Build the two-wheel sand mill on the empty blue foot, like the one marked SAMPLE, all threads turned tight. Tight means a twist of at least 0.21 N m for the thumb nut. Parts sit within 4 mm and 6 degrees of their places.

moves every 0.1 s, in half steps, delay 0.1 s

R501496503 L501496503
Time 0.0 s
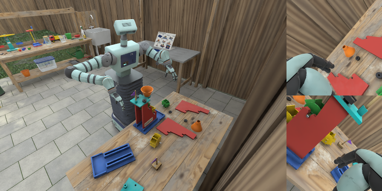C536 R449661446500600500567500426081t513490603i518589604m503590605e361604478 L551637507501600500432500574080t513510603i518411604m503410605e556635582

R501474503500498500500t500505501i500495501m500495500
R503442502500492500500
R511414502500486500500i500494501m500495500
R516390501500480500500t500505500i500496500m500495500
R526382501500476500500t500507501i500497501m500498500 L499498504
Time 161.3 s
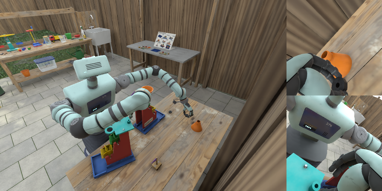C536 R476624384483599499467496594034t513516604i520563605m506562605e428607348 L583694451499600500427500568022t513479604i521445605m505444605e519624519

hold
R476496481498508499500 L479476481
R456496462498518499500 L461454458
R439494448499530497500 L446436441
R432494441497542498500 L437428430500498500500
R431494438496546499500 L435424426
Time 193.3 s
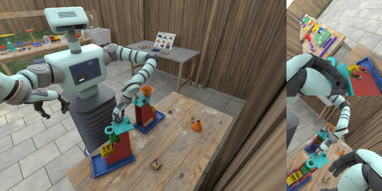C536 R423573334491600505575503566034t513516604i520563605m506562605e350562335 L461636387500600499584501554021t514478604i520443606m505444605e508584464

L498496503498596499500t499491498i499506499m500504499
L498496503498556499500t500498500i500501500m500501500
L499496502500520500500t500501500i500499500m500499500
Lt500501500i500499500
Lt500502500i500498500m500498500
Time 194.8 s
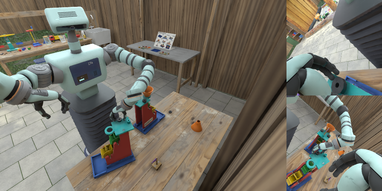C536 R423573334491600505575503566034t513516604i520563605m506562605e350562335 L460636387499600499600501499040t513487604i520434605m505434605e503586455

L501496503502408501500
L501498506502392501500
L501498506500390500500
L499496504499396502500
L496496502499404504500
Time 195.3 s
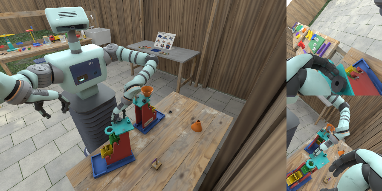C536 R423572334491600505575503566034t513516604i520563605m506562605e350562335 L461636387501600500566500575040t513487604i520434605m505434605e510577468

L496498502501402503500e500508500
L499498502501396503500t500499500i500501500m500501500
L502496501499390502500t500495500i500505500m500505500
L502496501500390500500
L499496502500390500500t500495500i500504500m500505500
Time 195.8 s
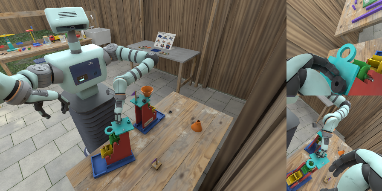C536 R423573334491599505575503566034t513516604i520563605m506562605e350562335 L460636387498600499465500594034t513484605i520437605m505438605e507578460

L499496502500392500500t500496500i500504500m500505500
L499496502501422498500t500496500i500504500m500505500
L499498502502464497500t500496500i500504500m500505500
L501498503501490498500t500498500i500504500m500502500
Lt500501500i500504500m500499500
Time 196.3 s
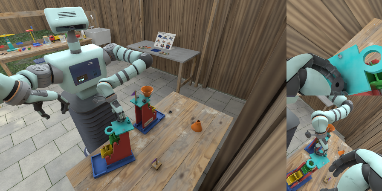C536 R422573334491599505575503566034t513516604i520563605m506562605e350562335 L460636387499600498420500560025t513480605i520442605m505442605e498573447

L501498506i500504501m500499500
Lt500494499i499500500m500503499
L499498502500532500500t501487497i499502499m500506498
L499498502498576499500t501489498i499501499m500505499
L501498506498602499500t500492498i499503499
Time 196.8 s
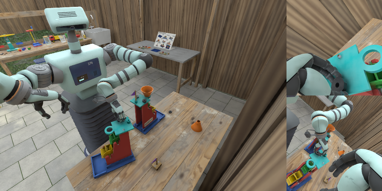C536 R422573334491600505575503566034t513516604i520563605m506562605e350562335 L460636387499600499432500573023t513479604i520443605m505443605e503577453

L503498507498610499500t500491498i499505499m500505499
L501498503498610499500t500490497i499506498m500506498
L499498502498610499500t499488497
L499498502497608501500t499487497i499507498m500506498
L503496499497602501500t499486496
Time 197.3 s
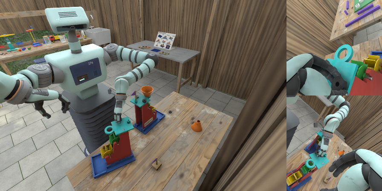C536 R423573334491600505575503566034t513516604i520563605m506562605e350562335 L460637388500600500528500596022t514478604i520443605m505444605e510579468

L504496498497600501500m500506498
L500496500497604501500
L498496503497608501500
L498496503497610501500
L499494502499586502500t499493499i500504499m500504499
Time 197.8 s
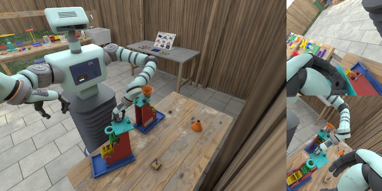C536 R423573334491599505575503566034t513516604i520563605m506562605e350562335 L460637387499600498598501519022t513478604i520443605m505444605e505586459

L499494502500542500500t501500500i500501500m500501500
L498496503499512497500t500501500i500499500m500499500
L498496506499504497500t500501500i500498500m500498500
L499496504500502500500t499501500i500497500m500497500
Lt500502500i500497500m500497500
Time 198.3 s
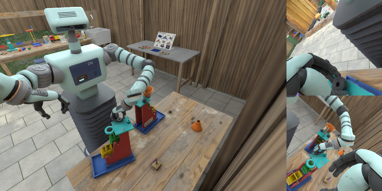C536 R423573334491600505575503566034t513516604i520563605m506562605e350562335 L460636387499600498600501499026t514480604i520441605m505442606e503586455

Lt499507500i500494500m500493500
hold
Li500496500
hold
L499496504500492500500
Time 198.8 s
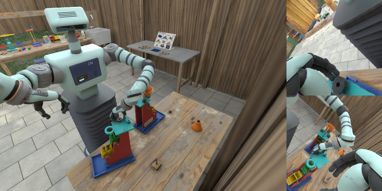C536 R423573334491599505575503566034t513516604i520563605m506562605e350562335 L460636387499600499600501499039t513487604i520435605m505435606e503586454

L499498504500454500500
L502498504500414500500
L502498504502394501500e534470560
L501498506501392503500
L499496504499398502500
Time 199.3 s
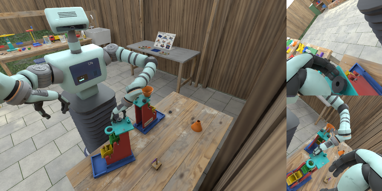C536 R423573334491599505575503566034t513516604i520563605m506562605e350562335 L461637387500600500573500568040t513487604i520435605m505434606e510580467

L497496505501404503500e505468511
L495498504501402503500e500512500
L499498502499394502500t500498500i500501500m500502500
L501494498499390502500t500494500i500505500m500506500
L501494498499390502500
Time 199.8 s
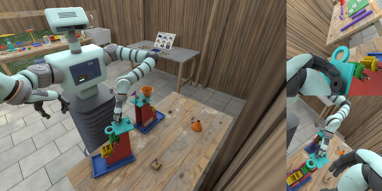C536 R423573334491599505575503566034t513516604i520563605m506562605e350562335 L460637388499600500495500600038t513486604i520435605m505435606e509579464

L500496500500390500500t500495500i500505500m500506500
L499498502503392499500t500496500i500505500m500506500
L499498502501422498500t500496500i500505500m500506500
L501496503501464498500t500496500i500505500m500506500
L502496504501490498500t500501500i500505500m500501499
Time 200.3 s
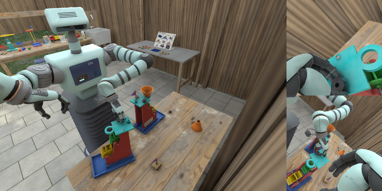C536 R422573334491600505575503566034t513516604i520563605m506562605e350562335 L460636387499600498421500562025t512481605i520443605m505443606e499573448

Li500503500
Lt501493498i500501499m500505498
Lt502485497i499503499m500507498
L499498502500532500500
L501498503500576500500t501488498i499504499
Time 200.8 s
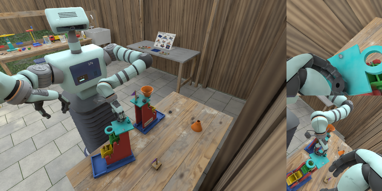C536 R422573334491600505575503566034t513516604i520563605m506562605e350562335 L460636387499600499422500563022t512480604i520444605m505445605e500575449

L501498506498602499500t500488497i499506498m500507497
L501498506497608498500t500487497i499507498m500508497e542524580
L499498504498610499500t500485496i499507498m500509497
L499498502498612499500m500508497
L500498500497608501500
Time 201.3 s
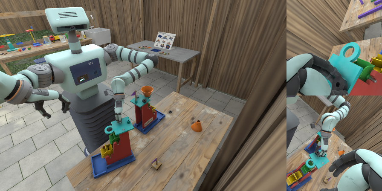C536 R423572334491600505575503566034t513516604i520563605m506562605e350562335 L460637388500600500507500600021t513479605i520444605m505445605e510579467

L503496499497602501500i499507498
L503496499497600501500
L502496501497604501500
L499496502497608501500
L498496503499610502500
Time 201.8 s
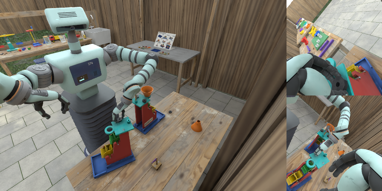C536 R423573334491599505575503566034t513516604i520563605m506562605e350562335 L461637387500600499592501540021t513479604i520444605m505445605e507584462

L498496503499586502500t499492498i500504499m500504499
L499496502498542499500t500499500i500501500m500501500
L498496503499514497500t500501500i500499500m500499500
Lt500502500i500498500m500499500
L501496506500502500500t500502500i500498500m500498500
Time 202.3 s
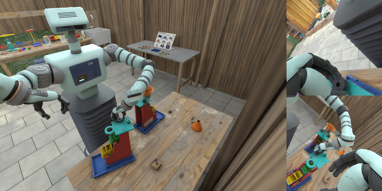C536 R422573334491600505575503566034t513516604i520563605m506562605e350562335 L460636387499600499600501500025t514481605i520443605m505444606e503586455

Lt500503500i500497500m500497500
Lt500507500i499492500m500490499
Lt499505500i499491500m500490499
Li500495500m500493499
Lm500498500
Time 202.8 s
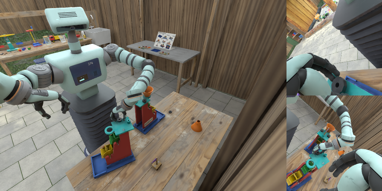C536 R423573334491599505575503566034t513516604i520563605m506562605e350562335 L460636387499600499600501499041t513487605i520433605m505433605e503586454

Lm500501500
Li500501500
hold
L499498502500494500500
L499498502500458500500
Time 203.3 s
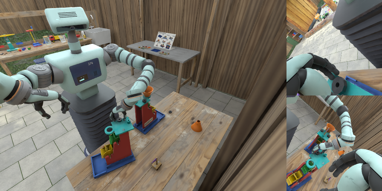C536 R423573334491600505575503566034t513516604i520563605m506562605e350562335 L460636387499600499600501500040t513487605i520434605m505434605e503586455

L501498503502416501500
L503496507502396501500
L503498507500392500500
L499498504499396502500
L495496504498404503500
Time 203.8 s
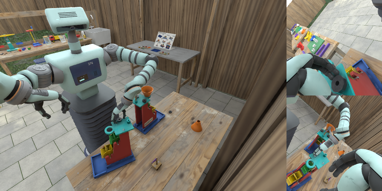C536 R423572334491600505575503566034t513516604i520563605m506562605e350562335 L461637387500600500560500580040t513487605i520434605m505434605e510577467

L495496504501402503500e501504503
L499498502501396503500i500501500
L503496499499390502500t500495500i500505500m500505500
L500496500500390500500
L500496500500390500500t500495500i500505500
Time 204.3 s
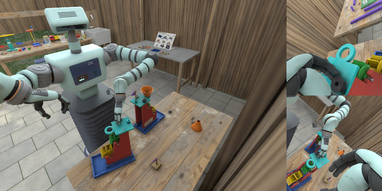C536 R423573334491599505575503566034t513516604i520563605m506562605e350562335 L460637387498600499467500594034t513484605i520438606m505437605e507578460

L500496500500390500500t500495500i500506500m500505500
L499498502501416498500t500496500i500506500
L499498504502460497500t500495500i500506500m500505500
L501498506501488498500t500499500i500502500m500505500
Lt501496499i500502499m500501500
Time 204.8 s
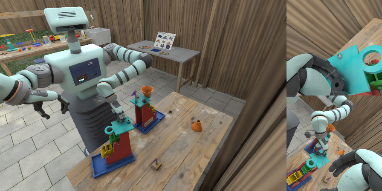C536 R422573333491599505575503566034t513516604i520563605m506562605e350562335 L460636387499600498420500560025t512480605i520444606m505442605e498573447

Lt501490498i499505499m500502499
Lt501484496i499507498m500504498
L499498502500528500500t501484496i499508498m500506498
L499496502500574500500t501484496i499509498m500507498
L501496503498600499500
